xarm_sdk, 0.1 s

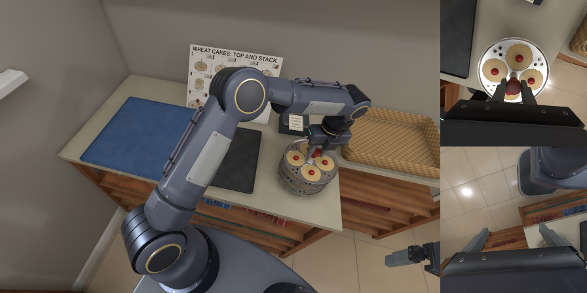R 243 -315 266, 0 0 -100, 0 100 0, 110. L 526 -80 172, 0 0 -100, 45 -90 0, 30. Base. Head 27 54. Camera 36 32 739, 52 27 -81, 45 -89 0
right.set_servo_cartesian([243.1, -315.4, 265.7, 179.9, -0.1, -180.0])
right.set_gripper_position(850)
left.set_servo_cartesian([525.5, -80.3, 171.9, 180.0, 0.1, 26.5])
left.set_gripper_position(230)
base.move(0.0, 0.0, 0.0)
head.move(27.0, 54.0)

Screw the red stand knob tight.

right.set_servo_cartesian([243.2, -315.4, 265.8, 180.0, -0.1, -180.0])
left.set_servo_cartesian([525.7, -79.4, 167.1, 180.0, 0.1, 14.0])
left.set_gripper_position(155)
